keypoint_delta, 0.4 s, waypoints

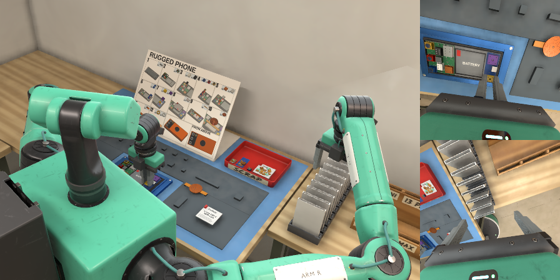R 376 759 882, 0 100 0, 72 0 -70, 110. L -160 954 1048, 0 100 0, 83 0 -56, 14. Base. Camera 996, 3 60 80, 100 -5 0

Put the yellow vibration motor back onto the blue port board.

R500500500 L499504501497500502505500497
